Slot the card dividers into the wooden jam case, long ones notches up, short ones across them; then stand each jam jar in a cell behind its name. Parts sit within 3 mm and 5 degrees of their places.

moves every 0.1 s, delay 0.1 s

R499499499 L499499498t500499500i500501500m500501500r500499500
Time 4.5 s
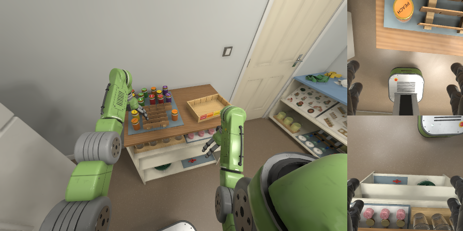C544 R562655343500600500405500468126t518426647i518574647m482574647r482426647e548620272 L445633377500600500595500533126t518574647i518426647m482426647r482574647e448585301 E481544

L494500493500497500500t500494500i500506500m500506500r500494500
L486501485500493500500t500489500i500512500m500512500r500488500
R500499498 L476503476500489500500t500489500i500511500m500511500r500489500
L468505469500485500500t500491500i500511500m500511500r500489500
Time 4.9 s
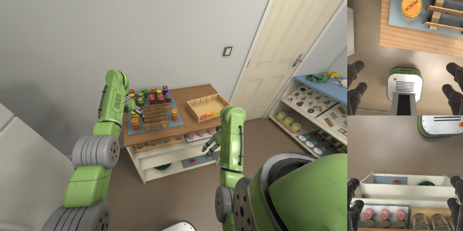C544 R562656343500600500405500468126t518426647i518574647m482574647r482426647e548620272 L440633372500600500591500541110t518563647i518437647m482437647r482563647e446589296 E481544

L463508464500482500500t500494500i500511500m500511500r500489500
L462508463499482500500t500495500i500511500m500511500r500489500
L463508463499482500500t500495500i500511500m500511500r500489500
L463508464499482500500t500493500i500511500m500511500r500489500e486509474
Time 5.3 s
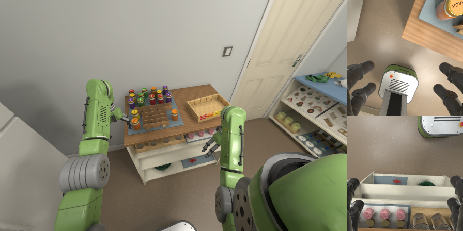C544 R562655344500600500405500468126t518426647i518574647m482574647r482426647e548620273 L424637358500600501577499563089t518555647i518450647m482450647r482550647e440597285 E481544

L463509464499482500500t500492500i500511500m500511500r500489500e487507474
L463508464499482500500t500491500i500511500m500511500r500489500
L462509464499481500500t500491500i500512500m500512500r500488500
L462509464499481500500t500491500i500512500m500512500r500488500
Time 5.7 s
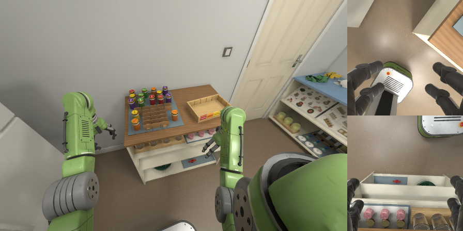C544 R562656344500600500405500468126t518426647i518574647m482574647r482426647e548621273 L409641343500600501558499582064t518544647i518464647m482464647r482536647e434602273 E481544

L463508464499482500500t500492500i500512500m500512500r500488500
L463508464499482500500t500489500i500513500m500513500r500487500
L464508464499482500500t500488500i500513500m500513500r500487500
L464508464499482500500t500487500i500506500m500506500r500494500
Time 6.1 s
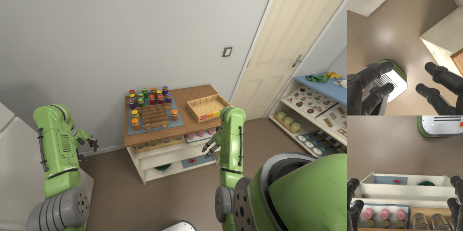C544 R562656344500600500405500468126t518426647i518574647m482574647r482426647e548621273 L393645328501600501534499594036t518531647i518479647m482479647r482521647e430606264 E481544

L464508464499482501500t500487499i500506499m500506499r500494499
L464508465499482501500t500493499i500503499m500503499r500497499
L464508465499482500500t500496498i500511497m500511497r500489497
L464508465499482500500t500498500i500501500m500501500r500499500
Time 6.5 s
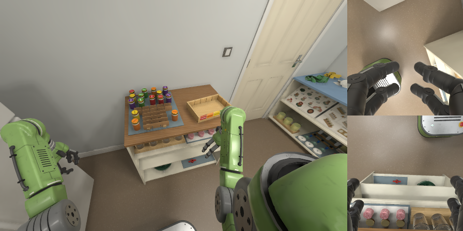C544 R562656344500600500405500468126t518426647i518574647m482574647r482426647e548621273 L377648313500600500507500600017t518519646i518486646m482486646r482514646e425609257 E481544

L468507468500484500500t500497501
L475506474500487501500
L484503483499492501500t500499500i500502500m500502500r500498500
Lt500493497i500511496m500511496r500489496
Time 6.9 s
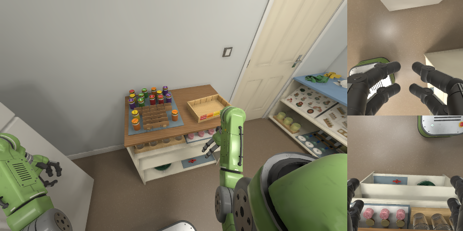C544 R562656344500600500405500468126t518426647i518574647m482574647r482426647e548621273 L366651302500600500488500599015t518517647i518486646m482486646r482514646e422612254 E481544

Lt500498500i500499500m500499500r500501500
hold
hold
hold
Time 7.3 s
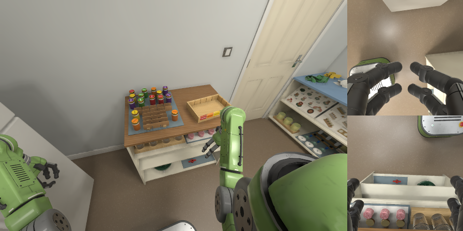C544 R562656344500600500405500468126t518426647i518574647m482574647r482426647e548621273 L366651302500600500488500599013t518515646i518486646m482486646r482514646e421611254 E481544

hold
L500499498
hold
L501499499
hold
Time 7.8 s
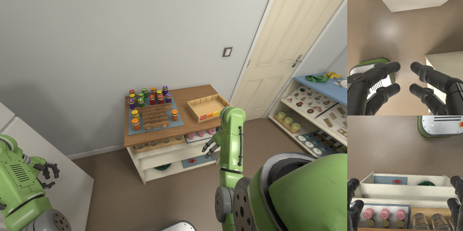C544 R562656344500600500405500468126t518426647i518574647m482574647r482426647e548621273 L366651302500600500488500599014t518515647i518485646m482485646r482515646e421611254 E481544

L501499499
L499499497501499500500
L492499488501495500500
L485499478500491500500
L477499468500487500500
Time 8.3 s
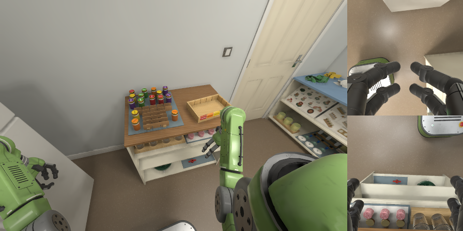C544 R562656344500600500405500468126t518426647i518574647m482574647r482426647e548621273 L364651299500600500483500599014t518515647i518485646m482485646r482515646e420612252 E481544

L471500461500485500500
L468501458500483500500
L468502458499483500500
L469501459499483501500
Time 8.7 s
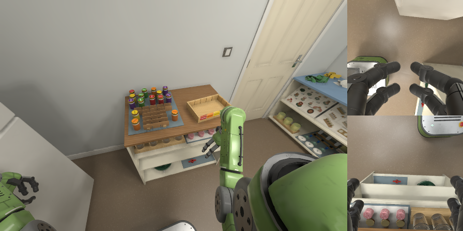C544 R562656344500600500405500468126t518426647i518574647m482574647r482426647e548621273 L351651283501600500461500592014t518515647i518485646m482485646r482515646e414612247 E481544

L470501459500483501500
L470501458500483501500
L469501458500483501500
L469501459500483500500
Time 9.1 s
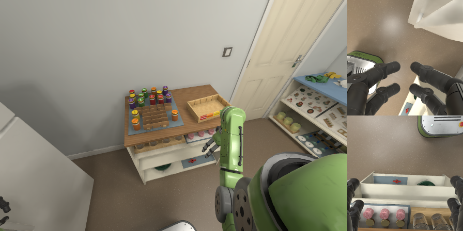C544 R562656344500600500405500468126t518426647i518574647m482574647r482426647e548621273 L338652265500600500439500579014t518515647i518485646m482485646r482515646e406612241 E481544

L469501459499483500500
L469501459499483501500
L471501460500484501500
L476500466500487501500
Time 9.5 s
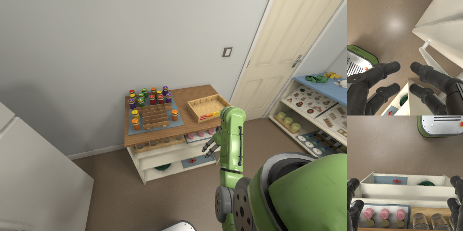C544 R562656344500600500405500468126t518426647i518574647m482574647r482426647e549621273 L324653248501600500421501561014t518515647i518485646m482485646r482515646e396610235 E481544

L483499475500490501500
L492499487
hold
L501498500499500501500
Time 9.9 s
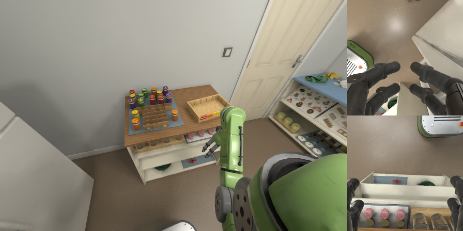C544 R562656344500600500405500468126t518426647i518574647m482574647r482426647e549621274 L318654239501600501414501552014t518515647i518485646m482485646r482515646e392609232 E481544

hold
L501499500
hold
hold
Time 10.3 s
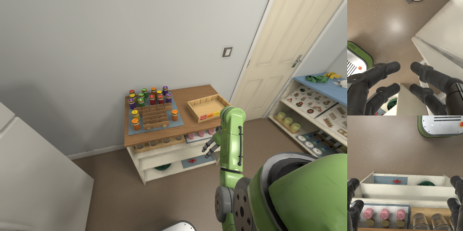C544 R562656344500600500405500468126t518426647i518574647m482574647r482426647e548621273 L318654239500600500414501552014t518515647i518485646m482485646r482515646e392609232 E481544

R501497499 L502496499
R501491500e500492501 L502490499e502487500
R501483500e500483500 L501482500e502477500
R502476499e500476500 L501474500e501473500
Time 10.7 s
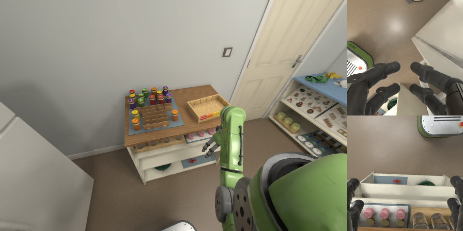C544 R562656344500600500405500468126t518426647i518574647m482574647r482426647e549620274 L318653239500600500414500552014t518515647i518485646m482485646r482515646e393606232 E481544

R502473498e500473500 L502471499e500473500
R502471499e500472500 L501470499e500473500
R501473500e500474501 L501473499e500475500
R501478500e500478500 L501478500e501478500
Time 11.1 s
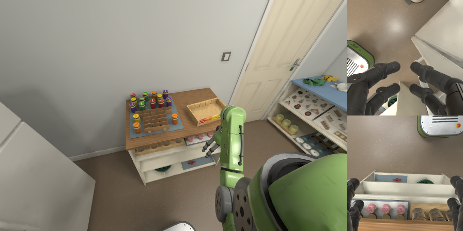C544 R562654344500600500405500468126t518426647i518574647m482574647r482426647e548618274 L318652239500600500414500552014t518515647i518485646m482485646r482515646e392605233 E481544

R501486500e500485500 L501485500e501484500
Le501492500
L502498499
hold
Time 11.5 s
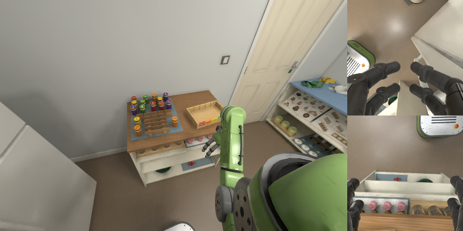C544 R562655344500600500405500468126t518426647i518574647m482574647r482426647e548620274 L318653239501600500414501552014t518515647i518485646m482485646r482515646e392607233 E481544

hold
L501498499
hold
B501499499
B502499498
B503498497
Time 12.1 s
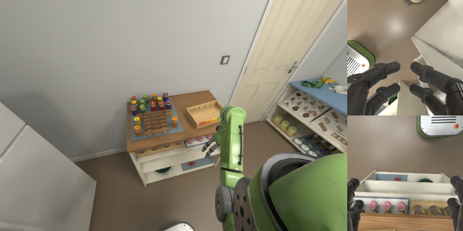C544 R562655344500600500405500468126t518426647i518574647m482574647r482426647e549620274 L318653239501600500414500552014t518515647i518485646m482485646r482515646e393606233 E481544

R502500500 B503498496
B503497496
B504497496
B504497496
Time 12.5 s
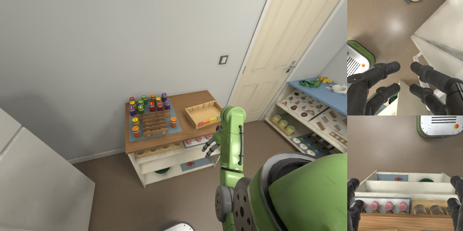C544 R562655344500600500405500468126t518426647i518574647m482574647r482426647e549620274 L318653239500600500414501552014t518515647i518485646m482485646r482515646e393606232 E481544

B504497496
B503497496
B503498496
B503499497
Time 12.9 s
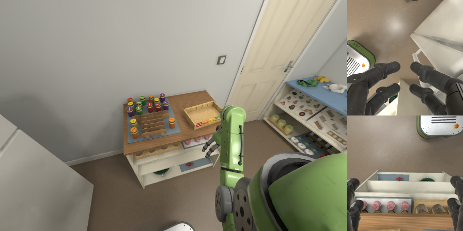C544 R562655344500600500405500468126t518426647i518574647m482574647r482426647e548620273 L318653239500600500414501552014t518515647i518485646m482485646r482515646e392606232 E481544

B502499498
hold
Lt500501500
hold
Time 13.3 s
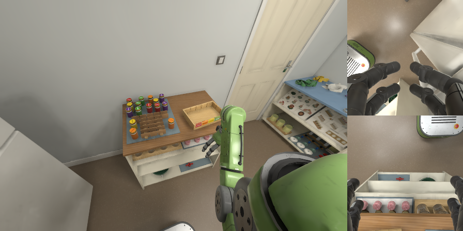C544 R562655344500600500405500468126t518426647i518574647m482574647r482426647e548620274 L318652239500600500414500551013t518514646i518485646m482485646r482515646e392606233 E481544

Lt500501500
hold
Lt500502500
hold
hold
L501499500500500500500t500502501
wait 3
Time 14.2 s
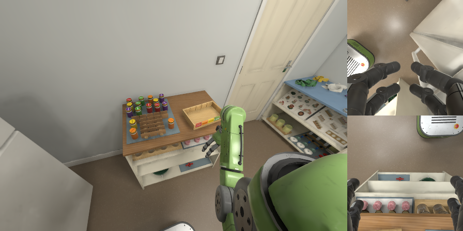C544 R562655344500600500405500468126t518426647i518574647m482574647r482426647e548620274 L317653239500600500414500551014t518516647i518485646m482485646r482515646e392607232 E481544

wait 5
Lt500500499
L501499500500500500500
hold
hold
Lt500501501
hold
L504499498t500501501
L514499495
L523500491
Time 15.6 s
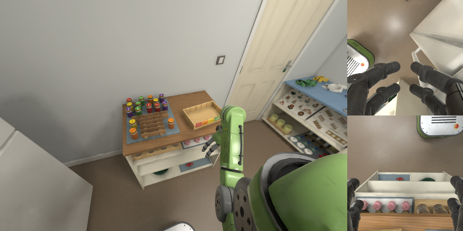C544 R562655344500600500405500468126t518426647i518574647m482574647r482426647e549620274 L319653238500600501414500551014t518515647i518485646m482485646r482515646e395607232 E481544

L529500488
L533500488
L536501492
L537502499499500499500
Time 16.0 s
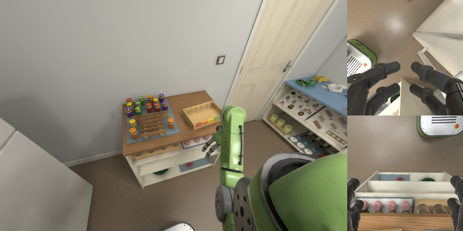C544 R562655344500600500405500468126t518426647i518574647m482574647r482426647e548620274 L331653234499600501414499551014t518515647i518485646m482485646r482515646e407612230 E481544

L538502511
L538503522
L537503532
L535502539500500499500
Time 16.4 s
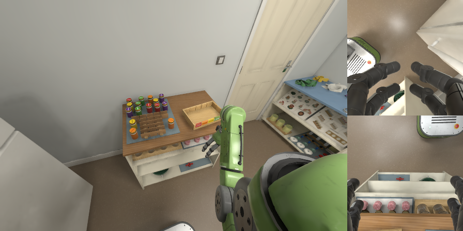C544 R562655344500600500405500468126t518426647i518574647m482574647r482426647e548620274 L346654240499600500414500551014t518515647i518485646m482485646r482515646e421615232 E481544

L534502541
L532503538
L526502532
L519502523
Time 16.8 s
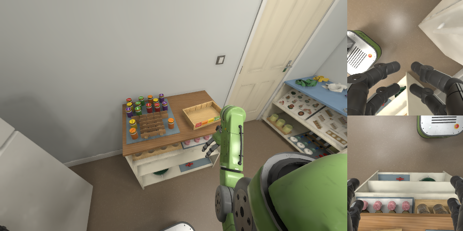C544 R562655344500600500405500468126t518426647i518574647m482574647r482426647e548620274 L359655257499600499414500551014t518515647i518485646m482485646r482515646e429618235 E481544

L510501511
hold
hold
hold
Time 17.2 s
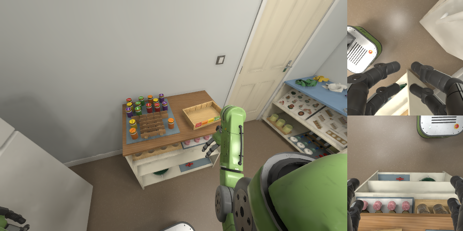C544 R562655344500600500405500468126t518426647i518574647m482574647r482426647e548620274 L363655261500600499414500551014t518515647i518485646m482485646r482515646e431618235 E481544

B501499499
B505497495
B511492488
L502499502 B518486480
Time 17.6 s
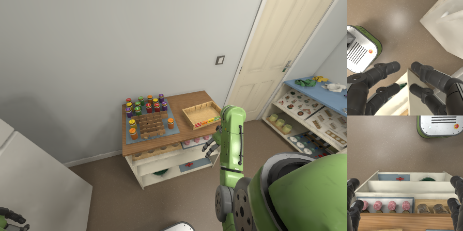C544 R562655345500600500405500468126t518426647i518574647m482574647r482426647e549620276 L363656262500600500414500551014t518515647i518485646m482485646r482515646e431618238 E481544

B525480472
B531475465
B536471459
B541466453
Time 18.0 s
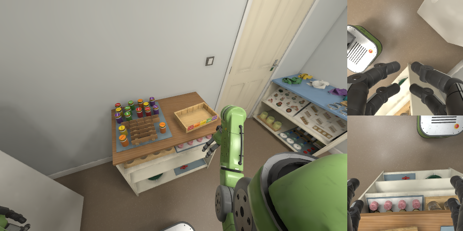C544 R563655345500600500405500468126t518426647i518574647m482574647r482426647e551620277 L363655262500600500414500551014t518515647i518485646m482485646r482515646e433618240 E481544

B546463448
B549460444
B551457441
B553455439
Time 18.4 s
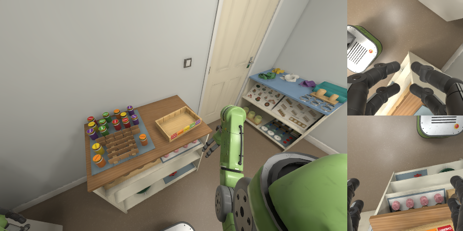C544 R562655344500600500405500468126t518426647i518574647m482574647r482426647e551620277 L363656262500600500414500551014t518515647i518485646m482485646r482515646e433618241 E481544

B555454437
B555454437
B554455438
B552456439
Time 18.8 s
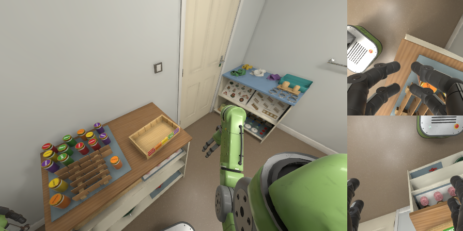C544 R562655344500600500405500468126t518426647i518574647m482574647r482426647e551620275 L363655261500600499414501551014t518515647i518485646m482485646r482515646e433618240 E481544

L501499497 B550458442
B547461446
B543465451
B538469456
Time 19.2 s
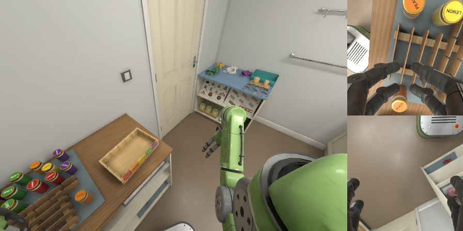C544 R562655343500600500405500468126t518426647i518574647m482574647r482426647e550620274 L363655261500600499414500551014t518515647i518485646m482485646r482515646e432618238 E481544

B533473462
B527478469
B521484477
B515489484
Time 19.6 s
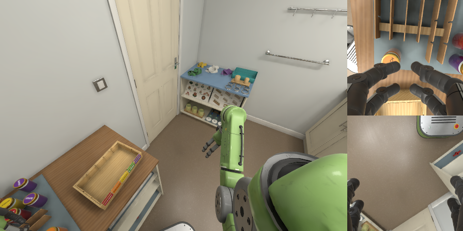C544 R562655343500600500405500468126t518426647i518574647m482574647r482426647e548620272 L363655261500600499414500551014t518515647i518485646m482485646r482515646e431618235 E481544

B508495492
hold
hold
hold
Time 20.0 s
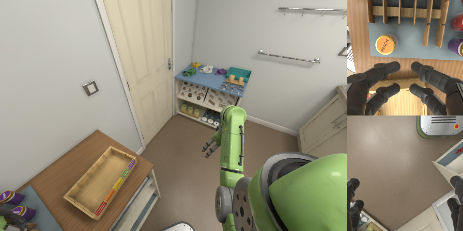C544 R562655343500600500405500468126t518426647i518574647m482574647r482426647e548620272 L363655261500600499414500551014t518515647i518485646m482485646r482515646e430618234 E481544

hold
hold
hold
hold
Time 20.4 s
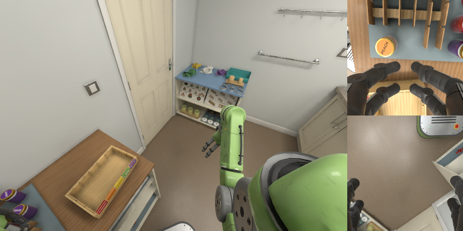C544 R562655344500600500405500468126t518426647i518574647m482574647r482426647e548620274 L363656262500600500414500551014t518515647i518485646m482485646r482515646e431618236 E481544

hold
hold
hold
E509500
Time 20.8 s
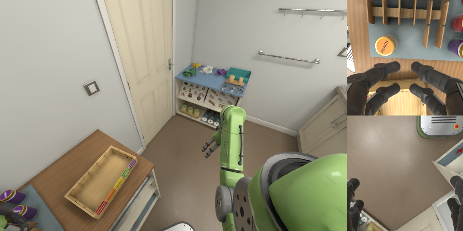C544 R562655344500600500405500468126t518426647i518574647m482574647r482426647e548620274 L363655262500600500414500551014t518515647i518485646m482485646r482515646e431618235 E481544

E531502
E564503
E597505
E624506
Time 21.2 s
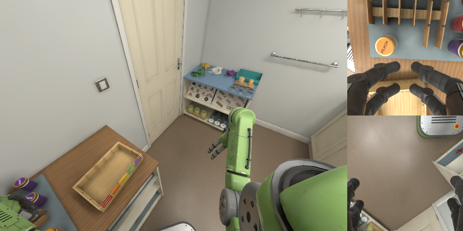C545 R579655333500600500401500483126t518426647i518574647m482574647r482426647e554620266 L369655283500600500423500564014t518515647i518485646m482485646r482515646e432618247 E490544

E639507
E642507
E631507
E607505
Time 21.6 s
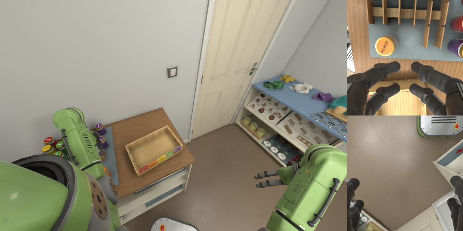C546 R622654275500600500408500540126t518426647i518574647m482574647r482426647e564619232 L419655348500600500470500595014t518515647i518485646m482485646r482515646e452617283 E523546

E573504
hold
hold
hold
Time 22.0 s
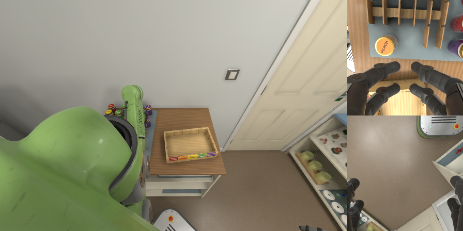C547 R629654237500600500425500566126t518426647i518574647m482574647r482426647e561619213 L459655368500600500501500600014t518515647i518485646m482485646r482515646e470617296 E541547

hold
hold
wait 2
L490506506
L479514513
